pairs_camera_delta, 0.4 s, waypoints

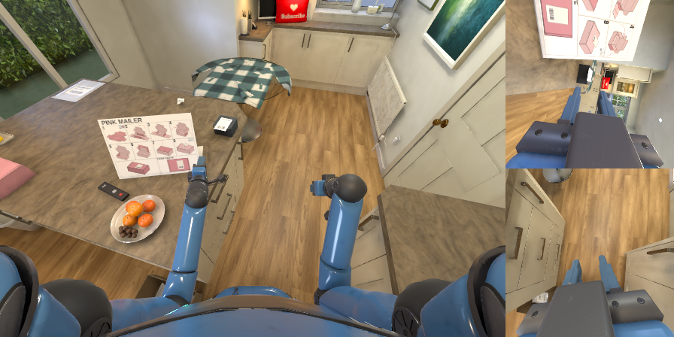R 251 76 691, 0 11 99, 100 0 0, 35. L -224 -25 802, -13 -60 79, 7 -80 -60, 34. Base. Head 0 52. Camera 1686, 0 -62 -78

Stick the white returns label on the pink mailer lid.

R: position x=+0 y=+0 z=-1 | L: position x=+1 y=+1 z=+0 rotation rx=-0.2 ry=+0.4 rz=+0.1 | base forward=+68 left=-22 turn_left=+0.0
